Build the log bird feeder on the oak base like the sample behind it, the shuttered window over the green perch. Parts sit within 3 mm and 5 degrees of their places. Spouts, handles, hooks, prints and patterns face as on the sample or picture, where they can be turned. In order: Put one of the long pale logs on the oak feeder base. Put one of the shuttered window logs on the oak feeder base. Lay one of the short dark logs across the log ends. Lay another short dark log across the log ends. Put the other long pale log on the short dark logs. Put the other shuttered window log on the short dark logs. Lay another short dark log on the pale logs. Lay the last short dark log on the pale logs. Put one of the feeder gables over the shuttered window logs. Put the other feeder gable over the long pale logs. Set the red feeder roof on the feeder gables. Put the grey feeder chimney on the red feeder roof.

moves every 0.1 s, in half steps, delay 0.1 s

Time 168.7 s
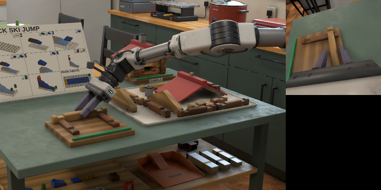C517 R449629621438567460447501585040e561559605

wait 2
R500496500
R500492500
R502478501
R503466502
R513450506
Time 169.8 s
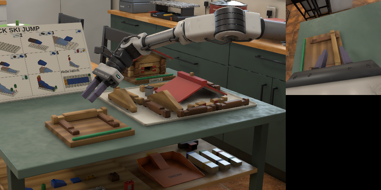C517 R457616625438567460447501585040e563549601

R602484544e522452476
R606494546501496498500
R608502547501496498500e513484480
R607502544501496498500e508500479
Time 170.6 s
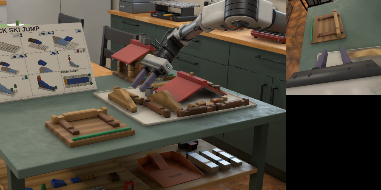C517 R499612643440568458443500582040e570537593

R608504547499496497500
R609502548501496498500
R609502548502496497500
R608506547502496497500
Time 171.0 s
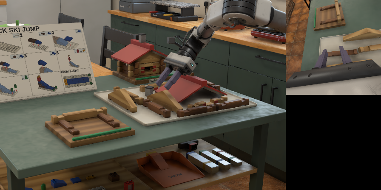C517 R524612654441569458441500581040e568535597

R608510547501496498500
R606518549501496498500e479500563
R606524549501496498500e478504576
R605530548499496497500
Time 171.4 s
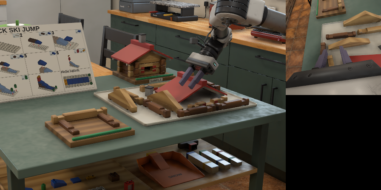C517 R542614662443570457440500580040e566536604

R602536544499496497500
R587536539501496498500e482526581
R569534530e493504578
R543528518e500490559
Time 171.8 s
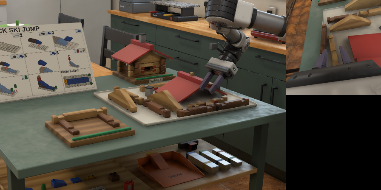C517 R561621670444570456438500578040e561540620

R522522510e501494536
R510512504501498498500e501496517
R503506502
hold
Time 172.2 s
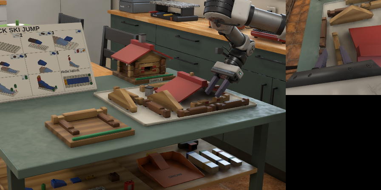C517 R566625672445571456437500578040e561539629

hold
hold
R499494502500500500495
R501490506
R509488520
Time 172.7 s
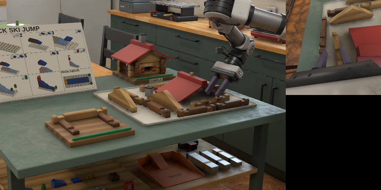C517 R566624673445571456437500578040e561539629

R516492531
R516496534
R512500526
R506500513
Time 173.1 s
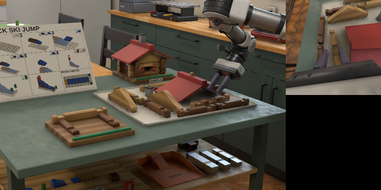C517 R568623678445571456437500578035e561539634

hold
hold
R500504500
R500510500
R501518503
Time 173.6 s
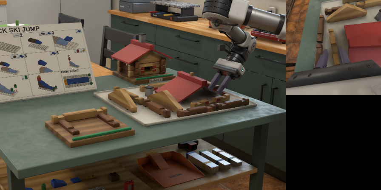C517 R569624679445571456437500578035e561540636

R501524503
R502530501
R500532500
R500532500
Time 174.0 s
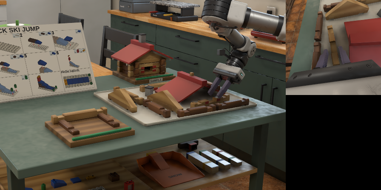C517 R569629680445571455437500578035e560543638

R500528500
R500522500
R500514500
R500508500
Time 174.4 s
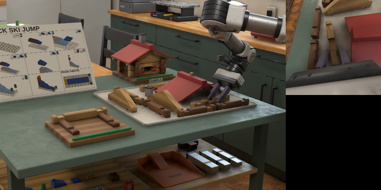C517 R569634680445571455437500578035e560547640

hold
hold
R500500500500500500465
hold
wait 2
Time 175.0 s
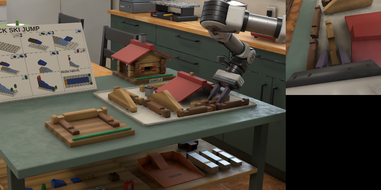C517 R569635679445571456437500578034e559547640

hold
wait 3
R500496500
R500490500
R500478500
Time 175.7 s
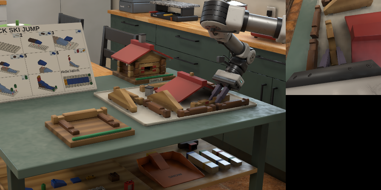C517 R569634679445571456437500578021e559547640

R497464498
R486448491
R471438479
R448440462498502499500
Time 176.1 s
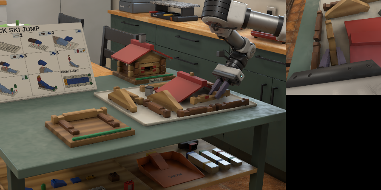C517 R568628679445571456437500578021e560542637

R428448445
R413464435500504500500
R406478431e524472399
R405492430499504502500e518504393
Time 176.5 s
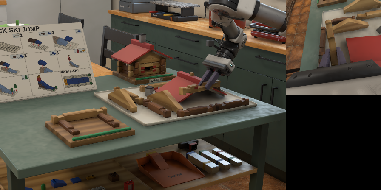C517 R555617669445571456438501579021e564531620

R403498429499504502500e520516401
R405500430500504500500e521524404
R403496429500504500500e524524413
R405498430e525518428
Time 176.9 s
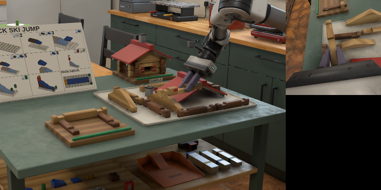C517 R535616655444571457440501580021e568533600

R405500430499504502500e526512436
R405500430e523530438
R406500428500504500500e521532445
R406500428500504500500
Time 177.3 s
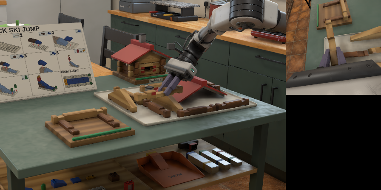C517 R516616640443571459442501581021e573538586

R405498430
R404500432500504500500
R404500432500504500500
R406500431502504501500
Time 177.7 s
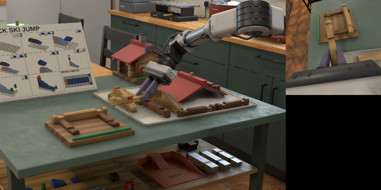C517 R497616626443571460444502583021e576541579

R406500431502504501500
R407504434
R411510439499504502500
R427518451e487522513
